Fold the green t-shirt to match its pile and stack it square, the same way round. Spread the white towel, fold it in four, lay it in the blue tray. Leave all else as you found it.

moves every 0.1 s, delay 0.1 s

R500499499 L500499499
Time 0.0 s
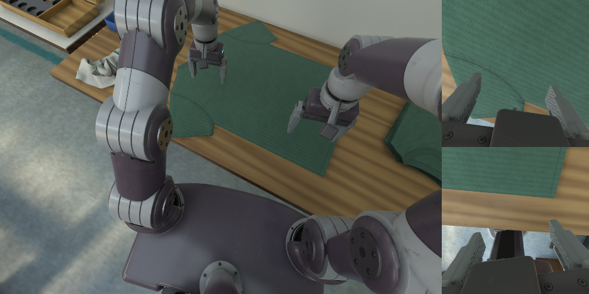C564 R559621318500600500597500476094e556531257 L490645386499600499597500476094e477554327 E514564

E490498
E466492
E433484
E401476
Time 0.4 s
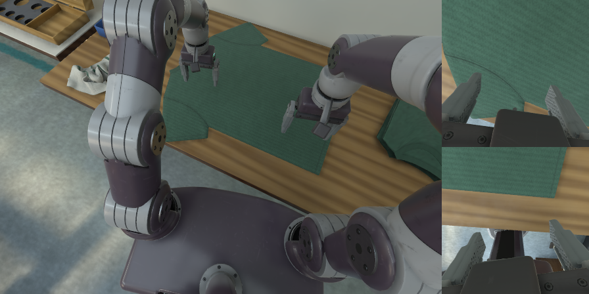C563 R553621322500600500599500483094e554531261 L479645384499600499599500483094e470555325 E510563

E379470
E371468
E380470
E404477
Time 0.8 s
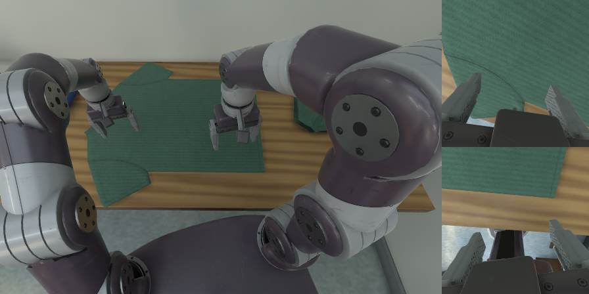C556 R504623333500600500594500533094e534533281 L409647352500600499594500533094e430557296 E481556

E440485
hold
hold
hold
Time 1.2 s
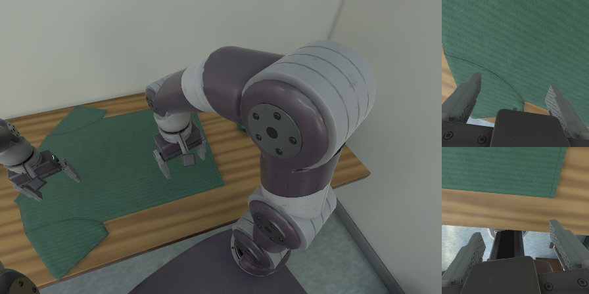C552 R477624329500600500582500557094e520535287 L381648322500600499582500557094e416558274 E465552

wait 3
E501500
E512500
E535499
E565497
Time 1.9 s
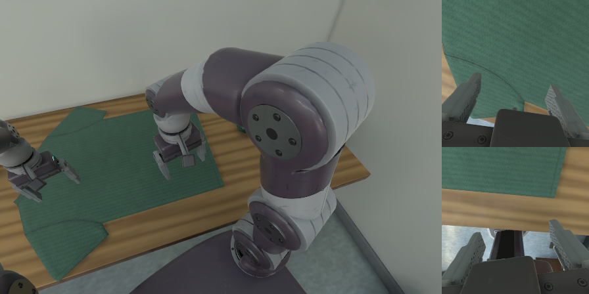C552 R479625330500600500583500555094e522535286 L383648325500600499583500555094e417558275 E467552

E596495
E623494
E644493
E656493
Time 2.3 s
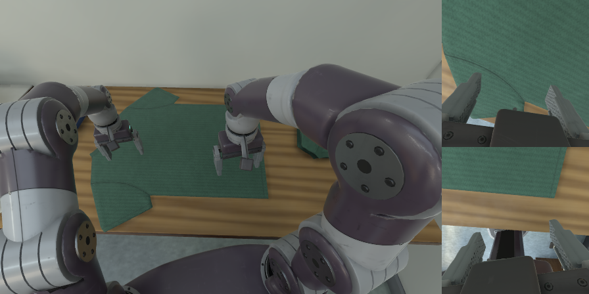C551 R530625329500600500600500508094e546535270 L443649371500600499600500508094e449558311 E495551

E657493
E652493
E636494
E612495
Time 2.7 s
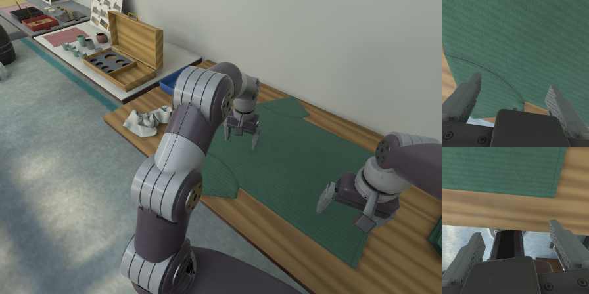C549 R584626291500600500584500445094e560536235 L541649378499600499584500445094e509559327 E533549

E581496
E548497
hold
hold
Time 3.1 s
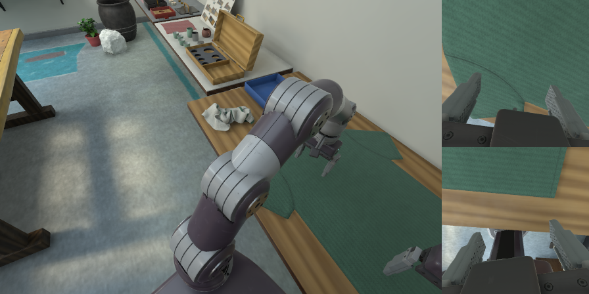C548 R597626266500600500565500424094e559536219 L580650361499600500565500424094e535559321 E549548

hold
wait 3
E498501
E482506
E453516
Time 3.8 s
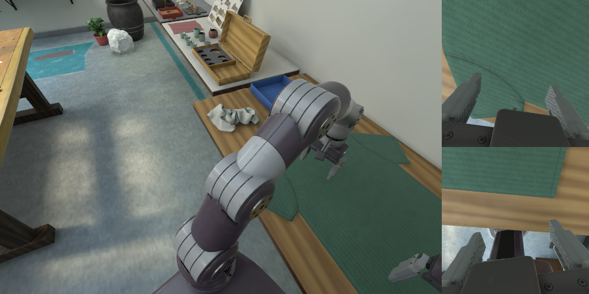C548 R597626265500600500565500424094e559536218 L581650361499600500565500424094e536559321 E550548

E419527
E392536
E380540
E387538
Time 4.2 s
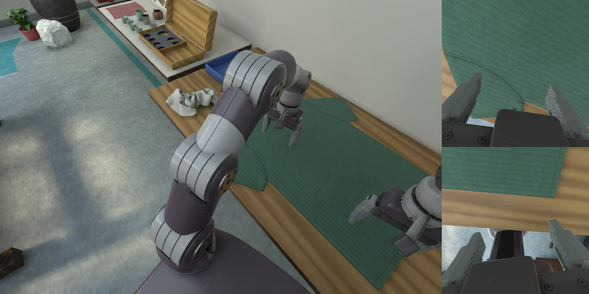C553 R584624292500600500583500445094e560534236 L542648379499600499583500445094e510557328 E534553

E412530
E447518
hold
hold
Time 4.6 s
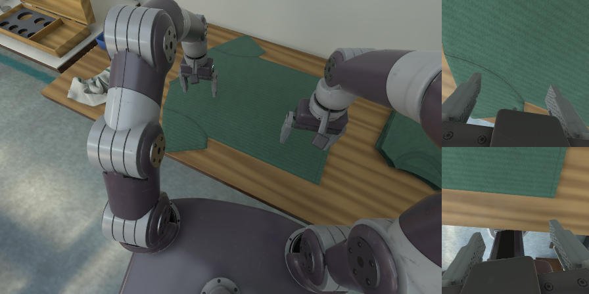C561 R553622321500600500599500483094e554532261 L479646384499600499599500483094e470555325 E510561

hold
hold
hold
hold
R501501499500496500497 L499499498500506500497
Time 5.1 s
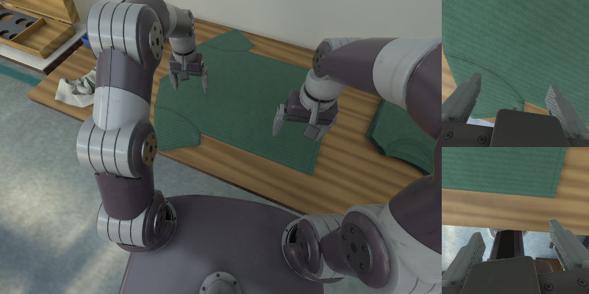C562 R550621323500600500599500486094e553532262 L475645383499600499599500486094e467555324 E508562

R502502499500491500493 L498499496500512500493
R503503499500489500500 L496499493500515500500
R505504498500490500497 L494500491501515500497
R507506498500490500500 L492500488501514500500
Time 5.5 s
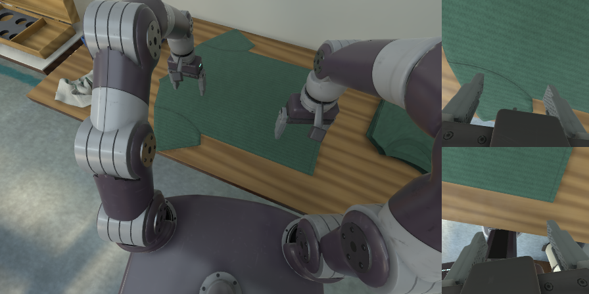C562 R551623323500600500600500499084e553532263 L473645381499600499595500469084e467554323 E508562

R508508498501490500496 L491499486500514500496
R509509498501490500500 L490500484500514500500
R510510498500490500497 L489500484500514500497
R510512499500490499500 L488500482500515500500
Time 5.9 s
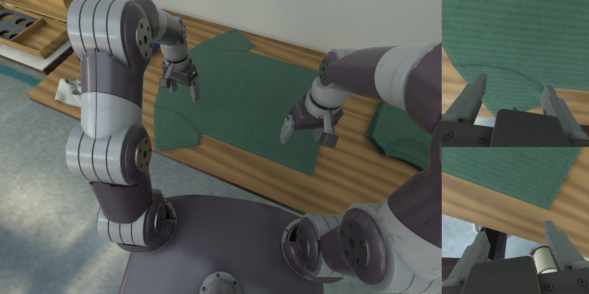C562 R555627323499600500599501514077e553532264 L469646375500600500586500449077e465551319 E508562

R511513499500490499497 L487501481500515500497
R512513498500490500500 L487501480500514501500
R512513497500490500496 L487500480500514501496
R512514497500489500500 L487500480500514500500
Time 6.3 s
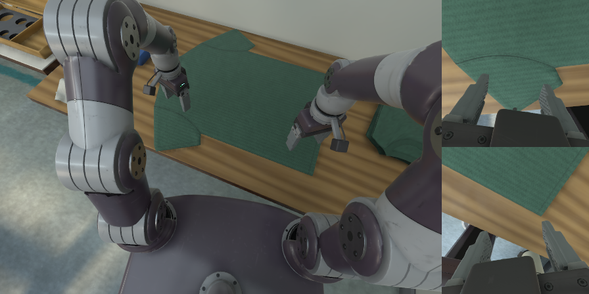C562 R561634322499600500595501531070e555533269 L463647366500600501571501429070e462546312 E508562

R512513498500490499497 L487501480499514500497
R512513498501490499500 L487502481499514501500
R511514498501490500496 L488501482500514501496
R510513498500490500500 L489501483500514500500
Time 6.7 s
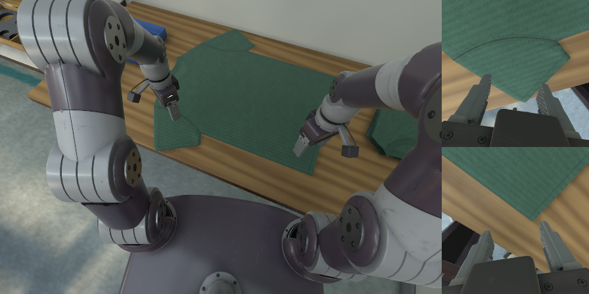C562 R566640322499600500589501546063e557534274 L458648358500600500554500416063e459544307 E508562

R509512498500490499497 L490501484500514500497
R508512499500490499500 L491501486500515500500
R507511499501490500497 L492502487500514500497
R507511498501490500500 L493503489500514501500
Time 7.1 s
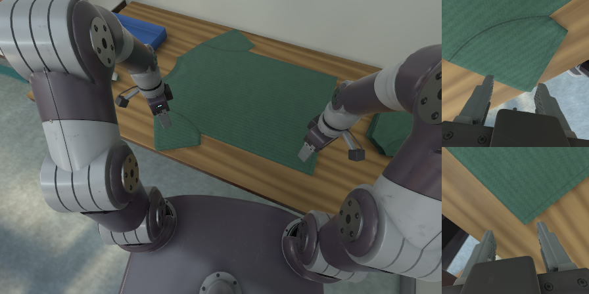C562 R569645322500600500582500557057e558536277 L454648353501600500536500407057e458543304 E508562

R506511498500490500500 L494504490500514501500
R506512498500490500500 L494506490500513500500
R505512498500491499495 L494508491500513500495
R505513498500491499500 L495510491500514500500
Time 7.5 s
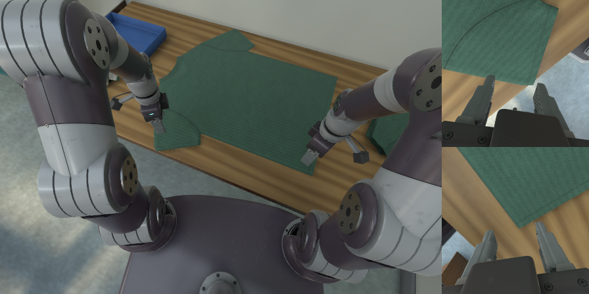C562 R572651321500600500571500570052e561538283 L451652348500600500513500401052e456542302 E508562

R505513499501490500500 L495511491500513501500
R506513499500490500500 L495512492500513501500
R505512498500490500495 L495512492500514500495
R504511498500491500500 L496511492500514500500
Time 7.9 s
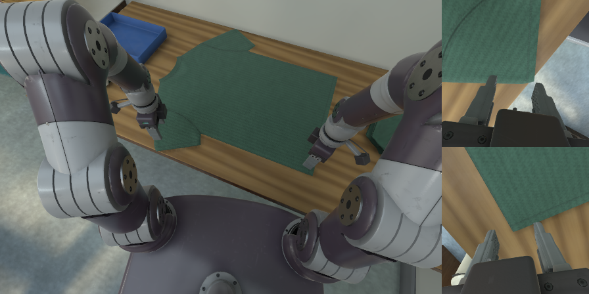C562 R574657321500600500559500580047e563541287 L449657345500600500492500400047e455544304 E508562

R504510498501491500500 L496510493500513500500
R503508499501490500500 L496509494500513500500
R502507498500490500495 L497508495500514501495
R502505498500490500500 L498505496500514501500
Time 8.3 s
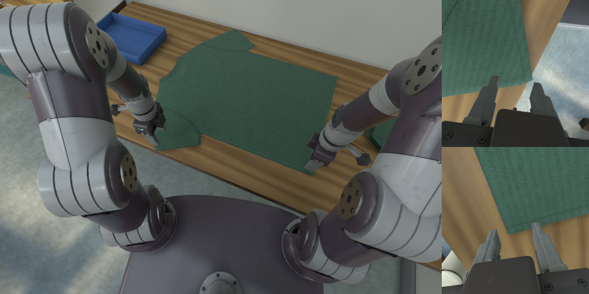C562 R576661321500600500549500587042e565542290 L448661343500600500475500403042e454545305 E508562

R502503499500491499500 L499503498501513500500
R501500500500495499500 L500501498501507500500
L500499498500502500500
R500499499 L500499499
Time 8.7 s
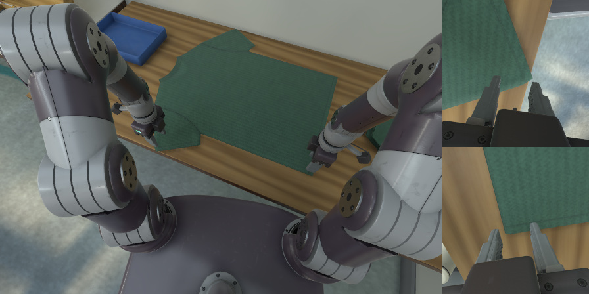C562 R576662321500600500539500592042e566543291 L448662342500600500461500408042e454546306 E508562

hold
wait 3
R500499498 L500498498
hold
hold
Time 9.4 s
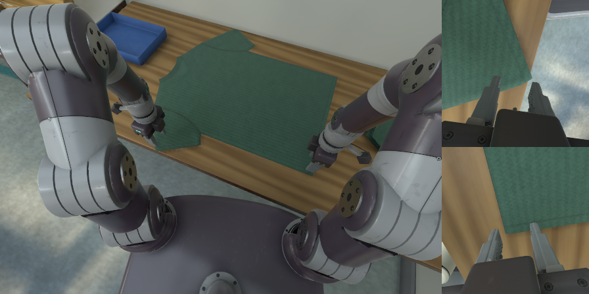C562 R576662321500600500540500592042e565543291 L448662342500600500461500408042e454546306 E508562

hold
R500502500 L501503500
R501506501 L503507501
R502511502 L505511503
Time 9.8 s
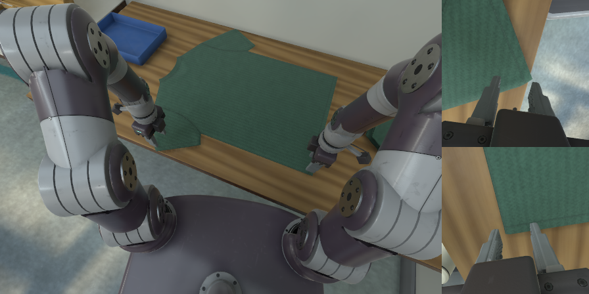C562 R577664321500600500540500592042e566544293 L448664342500600500461500408042e454547307 E508562

R503514502 L506513503
R503514502 L505514503
R502512502 L504513502
R501511501 L503511500
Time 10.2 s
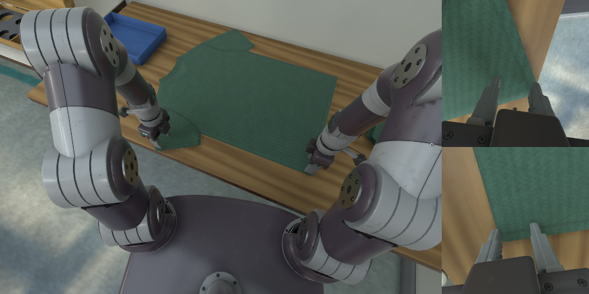C562 R578670322500600500540500592042e568548298 L450670344500600500461500408042e455551312 E508562

R501508500 L501508500
R500507499 L500506500
R500506499 L500506500
R500506499 L500505499
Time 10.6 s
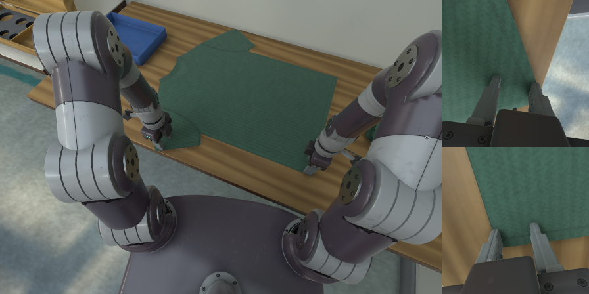C562 R578673323501600500540499592042e569550300 L451673344500600500461500408042e455553315 E508562

R500507499 L500505500
hold
R500507499499500501500
hold
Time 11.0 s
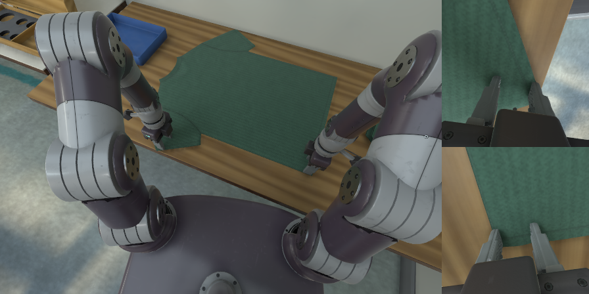C562 R578673323501600501540499592042e569550301 L451673345500600500461500408042e455553316 E508562

hold
R500504499 L500504500
R500502499499500501494 L500502500501500500494
R500501499
L500502499
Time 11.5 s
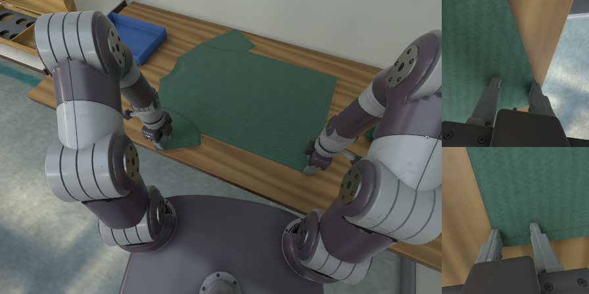C562 R578672323500600501539499592039e569550300 L451673344500600500461500408037e455553315 E508562

hold
hold
R500501499500500500495 L500502499500500500495
hold
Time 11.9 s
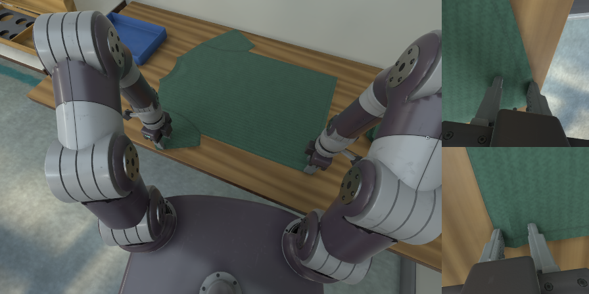C562 R578672323500600501539500592031e569550300 L451673344500600500461500408032e455553315 E508562

hold
R499501499499500500494 L500502499500500500494
hold
hold
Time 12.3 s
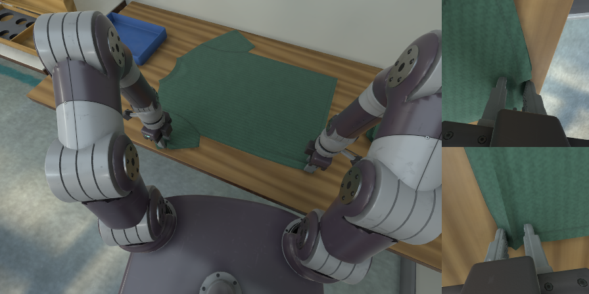C562 R578672323500600500539500592026e569550300 L451673344500600500461500408026e454553315 E508562

hold
R499501499500500500495 L500502499501500500494
hold
L500502499
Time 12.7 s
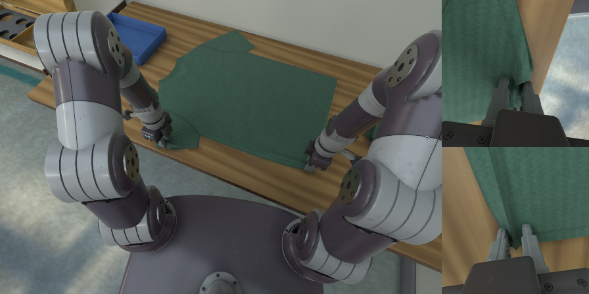C562 R578672323501600500539499592021e569550300 L451673344500600500461500408021e454553315 E508562

hold
R500501499500500501494 L500502499500500500494
hold
hold
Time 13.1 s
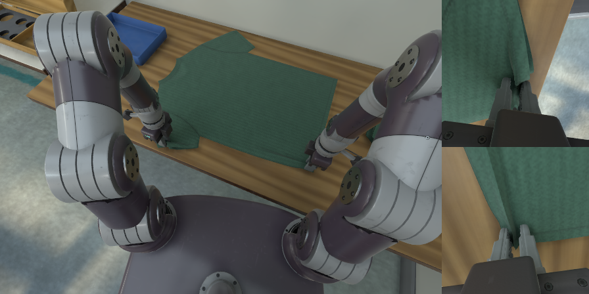C562 R578672323500600501539499592015e569550300 L451673344500600500461500408015e455553315 E508562

hold
R499501499499500500495 L500502499500500500495
hold
hold
